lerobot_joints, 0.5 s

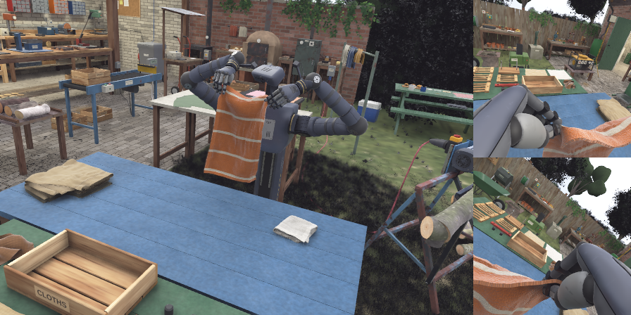R joints 129 34 -68 108 75 -103 68, 464 -105 1288, 42 1 -91, 91 1 42, 0, tips 15 41 124, 22 51 126, 4 47 126, -13 47 122, -28 49 109. L joints 119 58 -67 111 100 -65 80, 462 120 1284, 12 -76 -63, -99 -2 -17, 0, tips 14 -45 124, 22 -56 127, 4 -42 123, -12 -46 122, -27 -49 109. Torso joints 589. Base. Camera 1920 585 1621, -86 -35 -38, -41 91 9
{"right_j1.pos": 129.3, "right_j2.pos": 34.5, "right_j3.pos": -68.3, "right_j4.pos": 107.9, "right_j5.pos": 74.8, "right_j6.pos": -102.6, "right_j7.pos": 67.7, "right_grip.pos": 0, "right_thumb_x.pos": 15.1, "right_thumb_y.pos": 41.2, "right_thumb_z.pos": 124.0, "right_index_x.pos": 21.6, "right_index_y.pos": 50.7, "right_index_z.pos": 125.8, "right_middle_x.pos": 3.9, "right_middle_y.pos": 47.4, "right_middle_z.pos": 125.8, "right_ring_x.pos": -12.8, "right_ring_y.pos": 47.1, "right_ring_z.pos": 121.6, "right_little_x.pos": -27.6, "right_little_y.pos": 49.1, "right_little_z.pos": 109.3, "left_j1.pos": 119.1, "left_j2.pos": 58.5, "left_j3.pos": -67.2, "left_j4.pos": 110.8, "left_j5.pos": 100.0, "left_j6.pos": -64.9, "left_j7.pos": 79.6, "left_grip.pos": 0, "left_thumb_x.pos": 14.4, "left_thumb_y.pos": -45.1, "left_thumb_z.pos": 123.8, "left_index_x.pos": 22.0, "left_index_y.pos": -55.7, "left_index_z.pos": 127.1, "left_middle_x.pos": 4.3, "left_middle_y.pos": -42.4, "left_middle_z.pos": 123.3, "left_ring_x.pos": -12.4, "left_ring_y.pos": -46.5, "left_ring_z.pos": 121.9, "left_little_x.pos": -27.1, "left_little_y.pos": -49.0, "left_little_z.pos": 109.4, "t1.pos": 589.0, "forward.pos": 0.0, "left.pos": 0.0, "turn_left.pos": 0.0}

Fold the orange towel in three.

{"right_j1.pos": 134.1, "right_j2.pos": 37.4, "right_j3.pos": -72.0, "right_j4.pos": 114.6, "right_j5.pos": 80.0, "right_j6.pos": -101.4, "right_j7.pos": 73.5, "right_grip.pos": 0, "right_thumb_x.pos": 21.0, "right_thumb_y.pos": 81.2, "right_thumb_z.pos": 99.4, "right_index_x.pos": 18.1, "right_index_y.pos": 24.5, "right_index_z.pos": 111.7, "right_middle_x.pos": 5.0, "right_middle_y.pos": 34.2, "right_middle_z.pos": 118.4, "right_ring_x.pos": -12.8, "right_ring_y.pos": 47.5, "right_ring_z.pos": 121.5, "right_little_x.pos": -27.0, "right_little_y.pos": 49.3, "right_little_z.pos": 109.2, "left_j1.pos": 119.7, "left_j2.pos": 62.1, "left_j3.pos": -66.2, "left_j4.pos": 117.6, "left_j5.pos": 100.6, "left_j6.pos": -64.9, "left_j7.pos": 84.0, "left_grip.pos": 0, "left_thumb_x.pos": 21.0, "left_thumb_y.pos": -84.3, "left_thumb_z.pos": 99.2, "left_index_x.pos": 18.7, "left_index_y.pos": -26.0, "left_index_z.pos": 112.6, "left_middle_x.pos": 5.4, "left_middle_y.pos": -34.9, "left_middle_z.pos": 118.5, "left_ring_x.pos": -12.4, "left_ring_y.pos": -46.4, "left_ring_z.pos": 121.9, "left_little_x.pos": -27.5, "left_little_y.pos": -49.4, "left_little_z.pos": 109.4, "t1.pos": 590.0, "forward.pos": -0.2, "left.pos": 0.0, "turn_left.pos": 0.0}
